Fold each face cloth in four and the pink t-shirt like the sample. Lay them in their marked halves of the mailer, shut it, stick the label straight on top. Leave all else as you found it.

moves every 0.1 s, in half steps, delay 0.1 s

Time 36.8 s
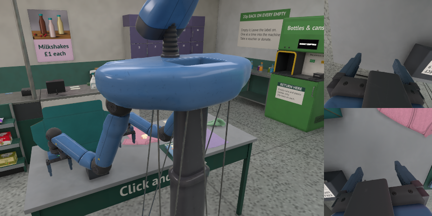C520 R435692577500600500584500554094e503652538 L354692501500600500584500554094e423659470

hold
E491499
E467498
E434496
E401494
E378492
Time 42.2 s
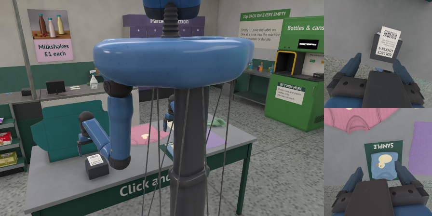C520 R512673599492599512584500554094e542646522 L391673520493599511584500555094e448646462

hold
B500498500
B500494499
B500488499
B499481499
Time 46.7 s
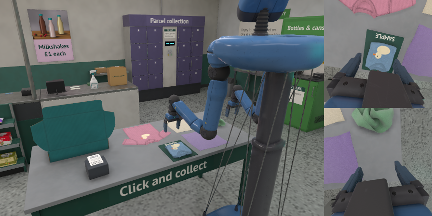C520 R641673664493599513588500547094e665646585 L514673596494599512588500547094e566646533

E583529
hold
hold
hold
hold
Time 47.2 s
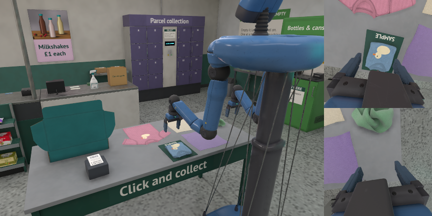C520 R641673664493599513588500547094e665646585 L514673596494599512588500547094e566646533

hold
hold
hold
R496500491500492500500 L513500500500508500500
R491500479501484498493 L530500500499518502493
R488502471499476497500 L541502499497524501500
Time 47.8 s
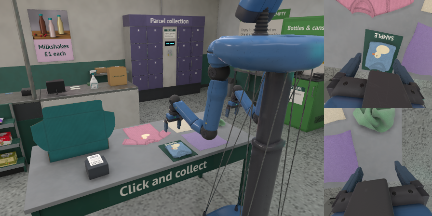C520 R640674662493599512586499552094e665646584 L517674596494599512591501541094e567646532

R486502466499470497489 L547504497497528501489
R485504465500470496500 L548506498496532503500
R484506467500470496496 L547508500496532503496
R484510467499468497500 L546510502497532501500
R486512467499470497496 L545512501497532501495
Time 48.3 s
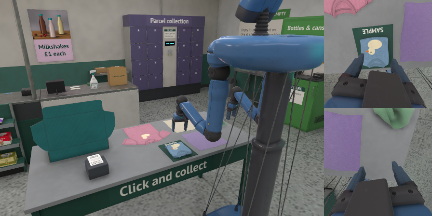C520 R636675653493599510567497574079e667647577 L530675596495599510599503513079e571647527

R486512467499470497500 L543514500497530501500
R485512469499470497496 L543514500497530501496
R486516470499470497500 L543516500497532501500
R486518470499468497495 L541516499497532501496
R486518470500468496500 L538518500497530501500
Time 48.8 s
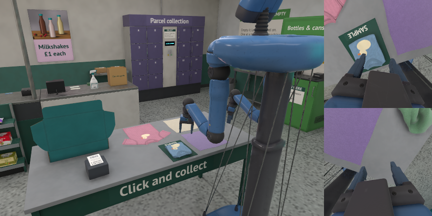C520 R632679644494600508542496591066e669646572 L542680596497600509598505483066e574646522

R486518470500470496496 L537520499497530501495
R485520472499470497500 L537522499497532501500
R485522472499470497496 L536522501499532502496
R485522472499470497500 L534524500499532502500
R487524473499470497496 L532524499497530501496
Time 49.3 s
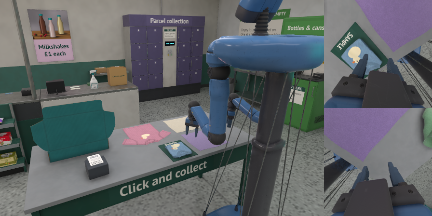C520 R628685636496600506514495599058e673646568 L552686596497600507588506454057e574646517

R486526475499470497500 L531524501497530501500
R486526475499470497496 L531526501496532503496
R486526475501468498500 L530528500496532503500
R486528475499468497496 L528528499497530501496
R486530475497470496500 L528530499496530498500
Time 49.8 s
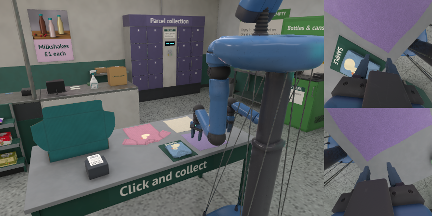C520 R624693629497600505483495598046e677645565 L560694596497600505571505430045e573646515

R487536477497470496496 L527536501496532498497
R487546477496470498500 L524544501496532498500
R489552478495472497500 L521548500495530497500
R491544484495478497500 L516538499496522498500
R492530489498484499500 L512526499498516499500
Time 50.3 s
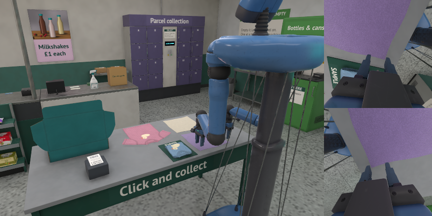C520 R621705623500600500458500591042e678645566 L566705596500600501549501413042e572646516

R497514494500492500500 L505514498498508499500
R501502498500498500497 L503504499500502500497
R500498500500500500497 L501500498500500500497
R500498500500500500497
R500500500 L500498500500500500497
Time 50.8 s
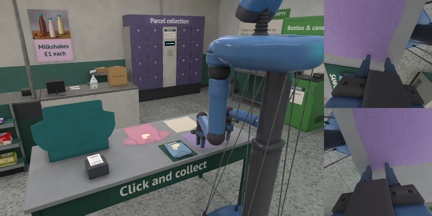C520 R621707622500600500454500589039e678645566 L567707596500600500545500411039e572646516

hold
hold
hold
R500510500 L500510500
R499520502 L500522500
R499522502 L500522500
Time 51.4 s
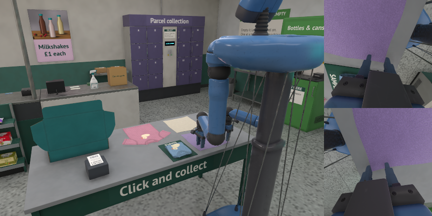C520 R621708622500600500454500589039e678645567 L567708596500600500545500411039e572646516

R500518500 L500518500
R500512500 L500512500
R500508500 L500508500
R500504500 L500504500
hold
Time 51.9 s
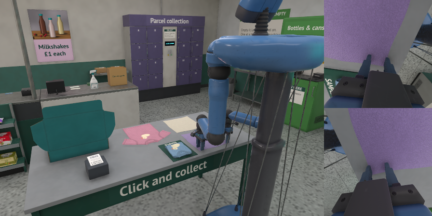C520 R621712623500600500454500589039e677645567 L567712596500600500545500411039e572646517

hold
R500504500500500500494 L500502500500500500494
hold
hold
hold
hold
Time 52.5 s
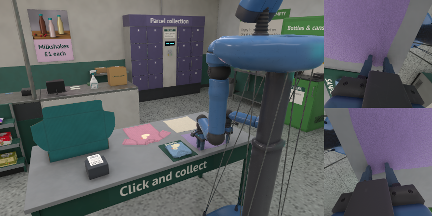C520 R621712623500600500454500589034e677645567 L567712596500600500545501411033e572646517

hold
R499502502500500500494 L499502502500500500494
R498502504 L498502504
R497504505500500500493 L495502504500500500494
R496504507 L494502506
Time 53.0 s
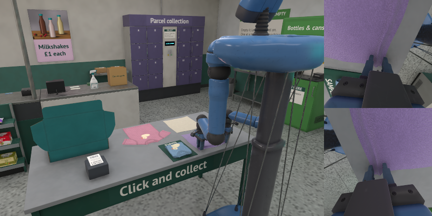C520 R620712623500600500454500589027e677645567 L567712597500600500545501411027e572646517

R496502507498500499495 L496502507500500500493
R499502506 L496502507
R499504506500500500492 L496502507500500500494
R496504507500500500492 L496502507
R496502507500500500495 L496502507500500500495
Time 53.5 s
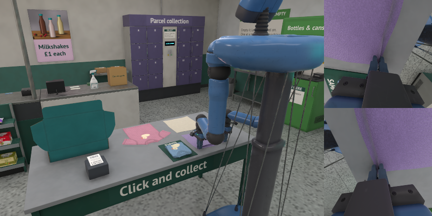C520 R619712625500600500454500589005e675646569 L566712598500600501545501411007e572646519

R496502507 L494502508
R496504507 L494502508
R498504508 L496502507
hold
hold
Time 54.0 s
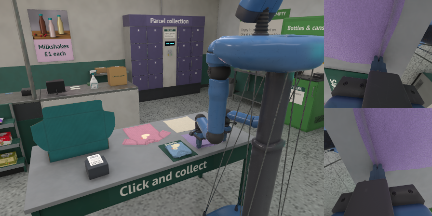C520 R618712627500600500454500589002e674646570 L565712600500600500545500411002e572646521

L499502502
R500504500
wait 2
R498492504 L497492505
R497478510 L495478509498500499500
R494466515498502499500 L493466514
R492458519 L491460518498500499500
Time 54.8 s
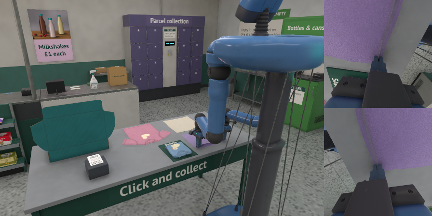C520 R618709628500600500454500589002e673646571 L564709602500600500545500411002e572646523

R491458522496500498500 L490458524496500498500
R489460526496500498500 L488458527
R487464529496500498500 L487462529496500500500
R486466531496500498500 L486466531494500499500
R484470535495500497500 L484470535495500497500
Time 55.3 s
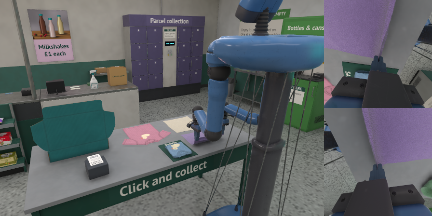C520 R615698635501600497455503589002e666647578 L561698609501600497545497411002e571646533

R485474537496500495500 L483474536496500498500
R484478539496500495500 L482478538496500498500
R482482538495502497500 L481482540495500497500
R481488540495502497500 L481488540495500497500
R483494541495500497500 L483494541495502497500
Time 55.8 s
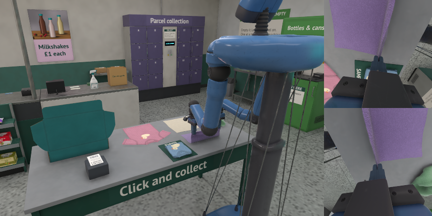C520 R610692645504600492456509589002e656645590 L556692619504600492545491411002e568644547

R483498541495500497500 L482498543495502497500
R481502540495500497500 L480502542495500497500
R481508540495500497500 L481508540495500497500
R481514540495500497500 L482514538495500497500
R483518536495500497500 L483518536495500497500
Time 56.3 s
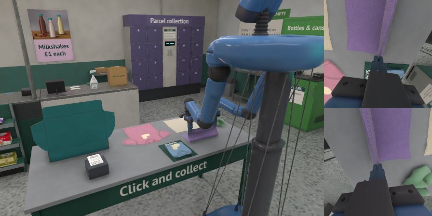C520 R605693657507599486456515589002e648641603 L551693631507599487544485411002e564639562

R484522535495500497500 L484522535495500497500
R485526533495500497500 L485526533493500496500
R486530531493502496500 L485530533493500496500
R487532529493502496500 L487532529495500497500
R489534526495500497500 L489534526495500497500
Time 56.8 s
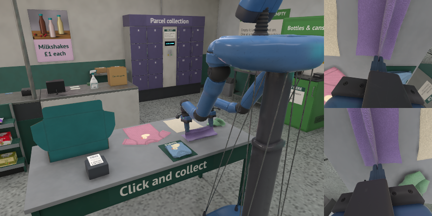C520 R600700666510597480457523588002e640634615 L547700640510597480543478413002e559631576

R491534520495500497500 L491534520495500497500
R493530517495500497500 L494530515495500497500
R496524512495500497500 L494526511495500497500
R496520507 L496520507496502498500
R498510504499500497500 L499510502
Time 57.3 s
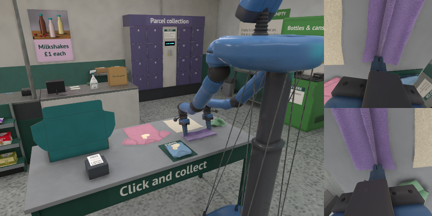C520 R599708671513596474458529586002e635627623 L545708645513596475542472414002e556621588

R500502500 L501502498500500500500
R501498498500500500500
hold
R501500498
hold
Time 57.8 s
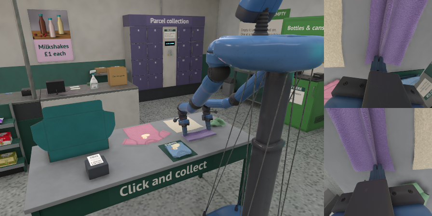C520 R598709671514596474458529586002e633625625 L545709645513596475542472414002e555619590

hold
hold
hold
hold
R501498498502500501523 L501500498500500500523
R502496496504500502540 L502498496502500501540
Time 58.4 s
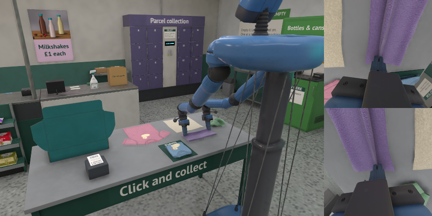C520 R598710671513596474458529586002e634626624 L545709645513596475542471414002e555619590

R502494496505500503540 L502494496505500503540
R500492500507500504540 L501492498509500505540
R499488502511500506529 L499488502512500507536
R499484502514500507500 L498484504514500507500
R498480504516500508500 L498480504516500508500
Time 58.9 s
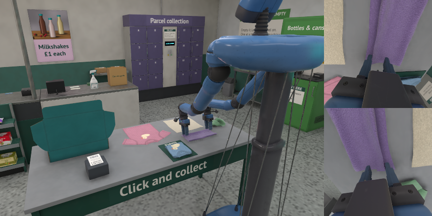C520 R598708671510598480458522588042e637631619 L545708645510598481543479412042e558627582

R498476504516500508500 L498476504514500507500
R499484502 L500484500509500505500
R500496500504500502500 L500494500
hold
hold
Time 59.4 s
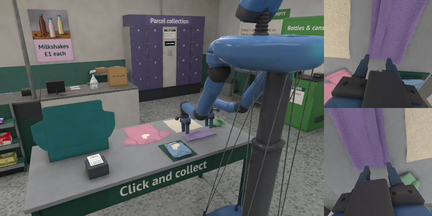C520 R598704671505599491457510589050e642636612 L544703645505599491544490411050e560632574

hold
R500498500
hold
hold
hold
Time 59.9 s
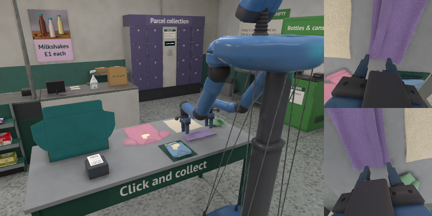C520 R598704672505599491457510589050e642636612 L544704645505599491544490411050e560632574

R507500483502500501497 L507500483502500501497
R513500466504498502493 L514500465505498503500
R519502451507498504500 L520502449507498504500
R520502445509498505490 L523502444509498505493
R521510448509498505500 L522508446509498505500
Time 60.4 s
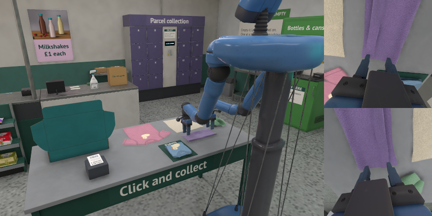C520 R600704666503600494456507589048e646640605 L547704639503600494545493411047e563638564

R518516457507498504500 L519516456507500504500
R510522472504500502500 L513524471504500502500
R507526483502500501500 L508528484502500501500
R504526493 L504526493
R502522496 L501520498
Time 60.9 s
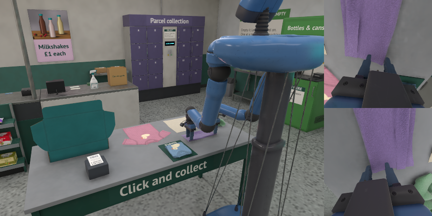C520 R605709655500600500455500589040e654644593 L551709628500600500545500411039e567643550

R500514500 L501514498
R500508500 L500508500
hold
hold
L500502500
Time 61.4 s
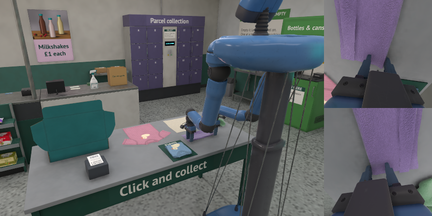C520 R605712655500600500455500589040e654644593 L551712628500600500545500411040e567643550

hold
R500502500500500500493 L501502498500500500493
hold
R500502500500500500493
hold
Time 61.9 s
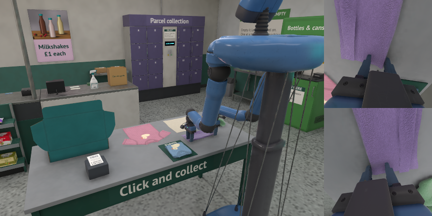C520 R605712655500600500455500589034e654644593 L552712628500600501545501411040e567643550

hold
R501502498
R501502498498500499494 L498502499498500499494
R499502502 L497502501
R497502505500500500493 L497502505500500500494
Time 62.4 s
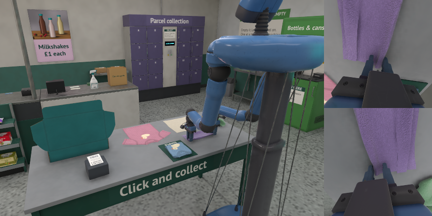C520 R604712655500600500455500589027e654644593 L551712628500600500545500411027e567643550

R497502505 L496502507
R497502505500500500495 L496502507500500500494
R496502507 L496502507
R496502507500500500492 L494502506498500499493
R496502507 L494502506
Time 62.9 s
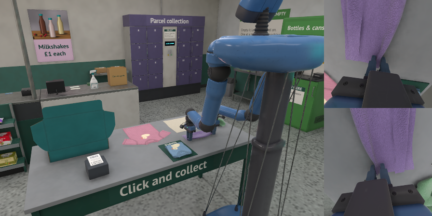C520 R604712657500600500455500589009e653644594 L551712630500600501545501411011e566643552

R496502507498500499495 L496502507500500500495
R495502509 L496502507500500500495
R495502509 L495502509500500500495
R496502507 L495502509500500500495
R497502505 L496502507500500500495
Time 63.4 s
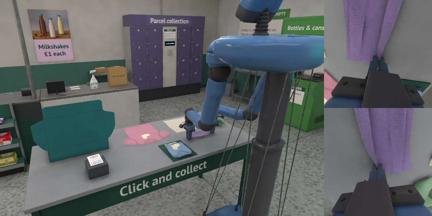C520 R603712658500600500455500589004e652643597 L550712631500600500545500411009e566642554

hold
R500502504
hold
R499502502
hold
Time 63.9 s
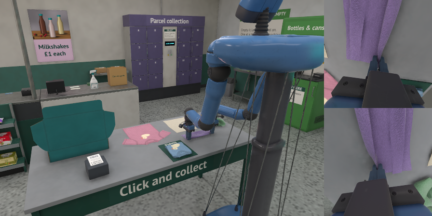C520 R602712659500600500455500589004e651643597 L549712632500600500545500411008e566642555

hold
R499486502502500501500 L498486504
R497468505 L497468505502500501500
R497450505502502501500 L496452507502502501500
R498442504502502501500 L496442507502502501500
R499442502504502502500 L495442509504502502500
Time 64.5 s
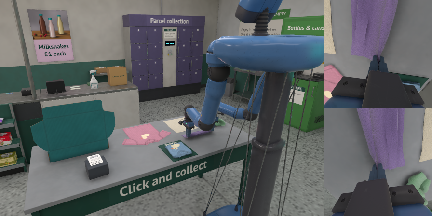C520 R602702660499600501455498590004e652643596 L549702634500600502544502410007e566642554

R499446502504504502500 L494446506503504504500
R500452500502504501500 L496452507503504504500
R501458498502504501500 L496456507504504502500
R503462495504506502500 L496462507504506502500
R507466490504510502500 L497466510504510502500
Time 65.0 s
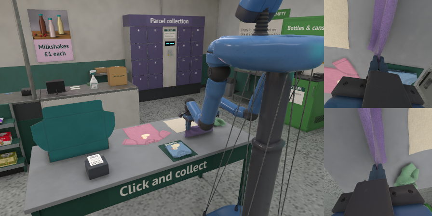C520 R602689660497600504459495591004e652644595 L547689636497600505540506409007e565642555

R511468483503516504500 L499468515503516504500
R515470476504524505500 L500468521503522504500
R518472471504530505500 L501472528504528505500
R520476467504532505500 L504476531503534506500
R520480463502534505500 L506480535503536506500
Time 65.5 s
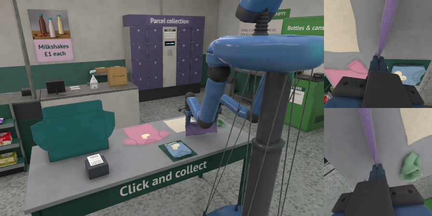C520 R606681653495599509482490598004e658645588 L548681642495599509517510402007e565640560

R518484462500536504500 L509484534502534505500
R514492465500534504500 L512490533500532504500
R512496465500532504500 L513496532501530503500
R511498467498530504500 L516498529501530503500
R510500469496530503500 L519498528498530504500
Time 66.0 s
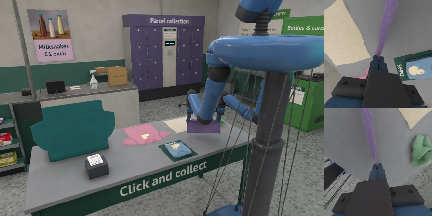C520 R610679644494599511511490599004e663646581 L550679650494599511489510401007e565637566

R508500468498530504500 L521498529498528504500
R508500468498528504500 L522500527498528504500
R507500470498528504500 L524500527498530504500
R504500471498530504500 L527498526499530502500
R504500471498530504500 L529498527501530503490
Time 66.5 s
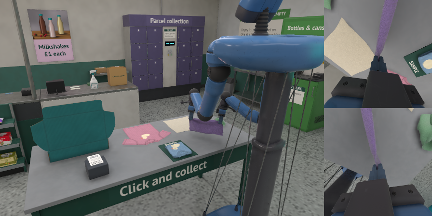C520 R612679634494599511541492591004e669646575 L558679659494599511459507409004e568633574

R502500470496530503500 L532500526500530504500
R502500471496530503500 L533500524498528504500
R502500474498530504500 L535498523498528504500
R501500473498530504500 L538498522499530502500
R500500475498530504500 L541500522499530502500
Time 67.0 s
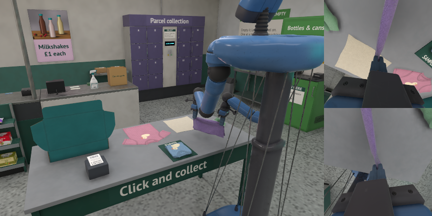C520 R612679627494599511566496575004e674646571 L567679666494599511435504424003e571629580

R499500477498530504500 L542500520498530504500
R497500476498530504500 L543498518498530504500
R496500478498530504500 L545498517500530504500
R497498480498528504500 L546500515501530503500
R497498485497524501500 L537500511499524502500
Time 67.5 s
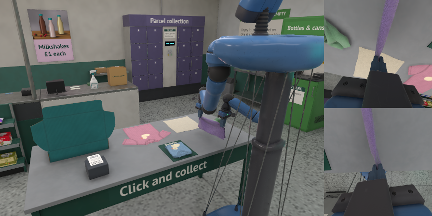C520 R611679621494599511584499554004e677646570 L579679671494599511416501446003e576626584

R497500489497518501500 L528498508499516502500
R498500495 L514500503500510500500
L504500502500504500500
hold
hold
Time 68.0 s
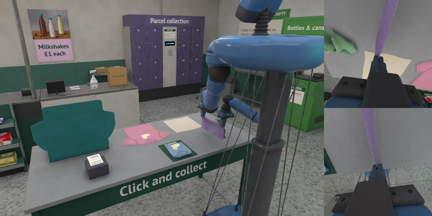C520 R611679619494599511588500547004e677646570 L583679672494599511412500453003e578624586

R501500498500502500500
hold
hold
hold
hold
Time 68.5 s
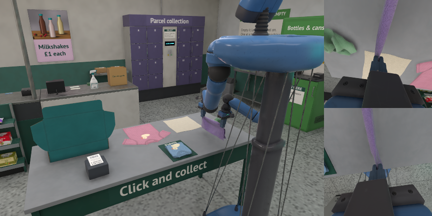C520 R611679619494599511588500547004e677646570 L583679672494599511412500453003e578624586

hold
hold
hold
R495506497 L495504497
R489512494 L489512494498500499500
